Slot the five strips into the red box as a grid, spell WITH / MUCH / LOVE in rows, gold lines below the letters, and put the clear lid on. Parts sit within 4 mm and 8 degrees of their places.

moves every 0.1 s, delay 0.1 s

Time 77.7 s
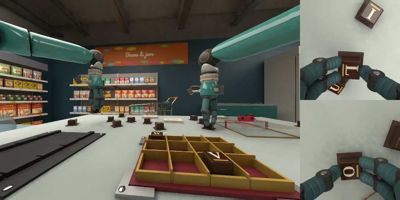C501 R556522345500600500570500572022t500480645i512520646m488520646e590459279 L436509367500600501425499566022t500520644i512481646m488481646e393459308 E520500

L535501458499516500500
L535501458499516500500
L535501458499516500500e502497501
L536500458499516499500e506496504
L536500458498515499500e508498507
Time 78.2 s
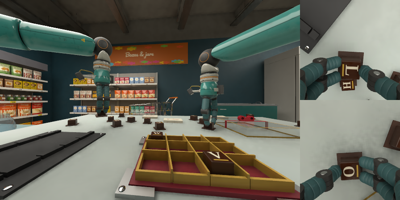C501 R556522345500600500570500572022t500480645i512520646m488520646e590459279 L455510344499600501448499585022t500520644i512481646m488481646e392457305 E520500

L535500459499515500500e513499511
L535500458499516500500e518500514
L535500458499516500500e522500516
L535500459499516500500e526500518
L535500459499516500500e530499519
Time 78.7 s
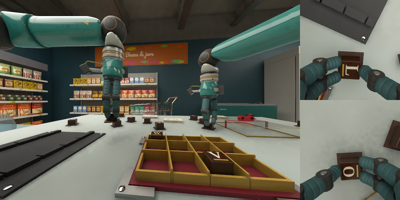C501 R556522345500600500570500572022t500480645i512520646m488520646e590459279 L475509321499600500476500597022t500520644i512481646m488481646e400456312 E520500

L535500458499515500500
L535500458500515500500
L535500459500514500500
L533501460499511500500
L530502464499508499500
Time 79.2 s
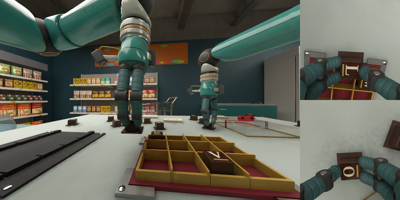C501 R556522345500600500570500572022t500480645i512520646m488520646e590459279 L494510298498600500503500600022t500520644i512481646m488481646e422456323 E520500

L522503473500504499500
L514505483
L507506492
L502505498
L500503501
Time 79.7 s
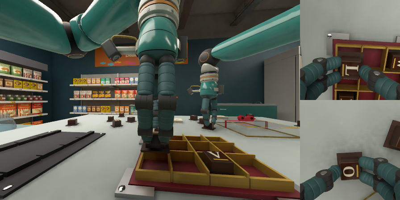C501 R556522345500600500570500572022t500480645i512520646m488520646e590459279 L503512287499600500509500600022t500520644i512481646m488481646e440456326 E520500

L500502501
hold
hold
hold
L499501500499501500500
L498502499
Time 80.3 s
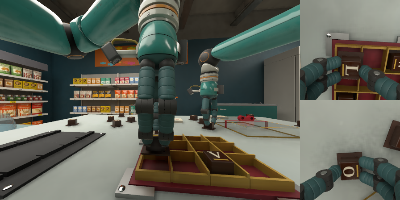C501 R556522345500600500570500572022t500480645i512520646m488520646e590459279 L503513287499600500509501600022t500520644i512481646m488481646e440457326 E520500

L499502499499500500500
L499502499
L499502499499500500500
L500503499498500500500
L500504500
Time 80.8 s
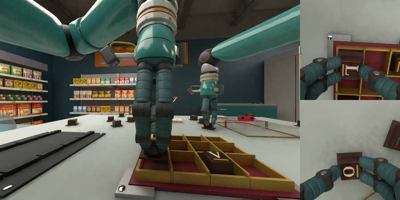C501 R556522345500600500570500572022t500480645i512520646m488520646e590459279 L502514287499600497509503600022t500520644i512481646m488481646e439458326 E520500

L500505500
L500506500
L500507500
L500507500e500500500
L500505500
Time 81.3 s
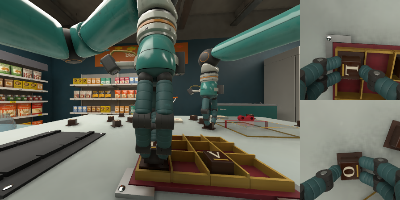C501 R556522345500600500570500572022t500480645i512520646m488520646e590459279 L502517287499600496509504600022t500520644i512481646m488481646e439460327 E520500

L500502500
hold
hold
R500490500 L500501500t500491497i500507498m500507498
R499480499500499500500 Lt500501500i500501500m500501500
R495476494500494500500 Lt500501500i500498500m500498500
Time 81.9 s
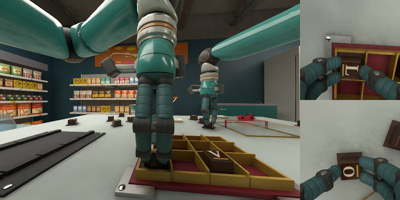C501 R556520345500600500570500572022t500480645i512520646m488520646e590458278 L502518287499600496509504600022t500520644i512481646m488481646e439460327 E520500

R491478488500487500500e503484494 Lt500502500i500497500m500497500
R487484482500474500500
R485490478500462500500 L500499500
R484496477500457500500 L499492500i500499500m500499500
R485498479500456499500e507498495 L497484503t500503500i500497500m500497500
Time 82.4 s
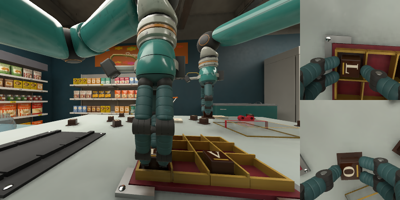C501 R551510338500600501538500592022t500480645i512520646m488520646e593452276 L502518287499600496509504600028t500523645i512478646m488478646e439460327 E520500

R485499479500456499500e505497496 L488483510500501500500i500497500m500497500
R485500479500456500500 L477486519500503501500i500497500m500497500
R484501480500455500500 L464491530500509501500t500502500
R484500480500455500500 L455496538500515500500
R484500479500456500500e503500498 L449499542500519500500
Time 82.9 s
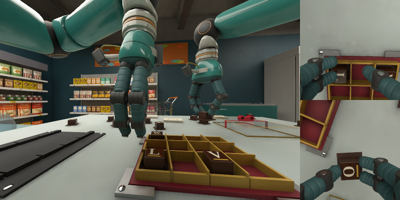C501 R542510327500600501456499590022t500480645i512520646m488520646e596453274 L492511295499600497516503599034t500526645i512475646m488475646e424457323 E520500

R485500479500456500500 L447500543501522500500
R486499479500455500500 L446500544501523500500
R486500479499455500500 L447500544500523500500
R485501480499456500500 L447500544500523500500
R484501480500456500500e498502502 L447500544501522500500
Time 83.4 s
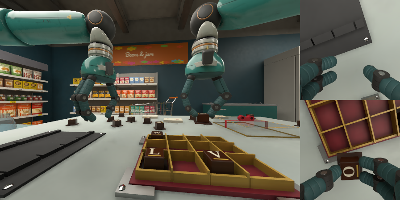C501 R534509315498600501403498526022t500480645i512520646m488520646e598454273 L464510319499600498553502585035t500527645i512474646m488474646e391458305 E520500

R485500479500455500500e497500502 L447500544501522500500
R485500479500455500500e495503504 L447500544501523500500
R485501479499456500500e494505505 L447500544500523500500
R485500480499456499500e492503506 L448500544500522500500
R484500480500456500500e492503506 L453502540501518500500
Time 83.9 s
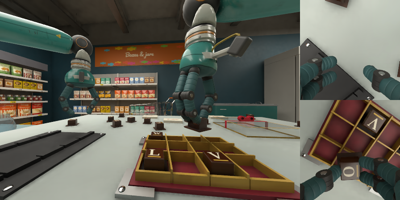C501 R526510303498600499417498445022t500480645i512520646m488520646e595456275 L434511343500600499583501556036t500527645i512474646m488474646e381455292 E520500

R484500479500456500500 L460503534501513500500
R483501476499458500500 L472505524
R481501475499463500500 L483508516500503501500
R485503479500477500500 L493508508
R490505486500490500500 L499506502
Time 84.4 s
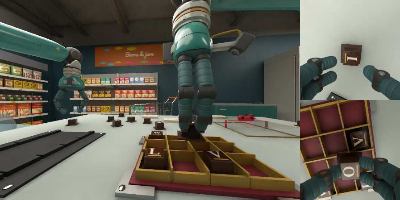C501 R516510291500600497481497402022t500480645i512520646m488520646e589458279 L414512359500600499592500539036t500527645i512474646m488474646e381456293 E520500

R495506493 L501504500501500500500
R499506498
R500504500
hold
hold
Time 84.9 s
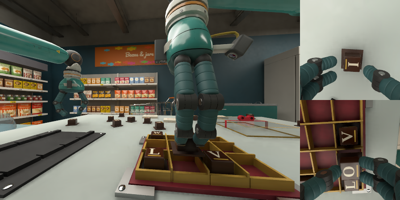C501 R513512287500600497490497401022t500480645i512520646m488520646e587460280 L414514360500600500592500538036t500527645i512474646m488474646e381457293 E520500

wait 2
R500502500 L502506499
R501504500500500501500 L504512499500501500500t500498500i500502500m500502500
R501505500 L503515499t500496499i500504499m500503499
R501504500500500501500 L502513500t500498500i500503500m500503500
R500505500500500501500 L500508500t500497501i500504501m500504501
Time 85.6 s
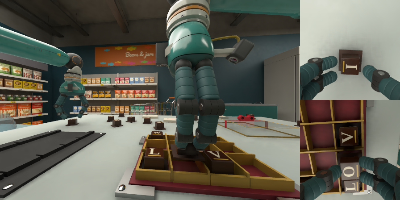C501 R514514287499600497490497401022t500480645i512520646m488520646e588461280 L415518360500600500593500537033t500525645i512476646m488475646e381457294 E520500

R500506500e502500499 L500504500t500498501i500503501m500503501
R500507500 Lt500497501i500504500m500504500
R500507500 Lt500499500i500502500m500502500
R500506500 Lt500490496i500508497m500508497
R500504500 Lt500482493i500514495m500514495
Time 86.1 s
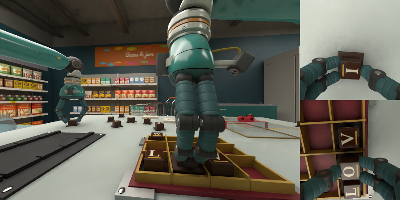C501 R514518287498600497490497401022t500480645i512520646m488520646e589463280 L415521360500600500593500537026t500523646i512479647m488479647e381458294 E520500

Lt500480492i500516494m500516494
Rt500515494 Lt500482493m500515495
R500500500
Li500514495m500514495
Rt500512496i500490497m500490497 L500498500t500484494m500513496
R500501500t500504499i500496499m500496499 L500490500i500513496
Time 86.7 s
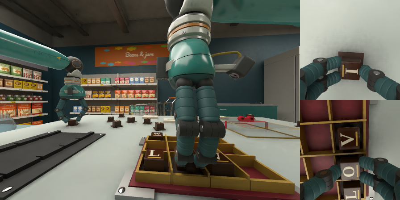C501 R514519287498600497490497401022t500480645i512520646m488520646e589464280 L415521360500600500593500537022t500520645i512481646m488481646e381458294 E520500

Rt500499500i500501500m500501500 L501481499
Rt500498500i500502500m500502500 L508477495500499500500
Rt500498500i500503500m500503500 L518478491500497500500
L531484485500493500500t500485495m500512496
R500498500 L541491479500489501500i500512496
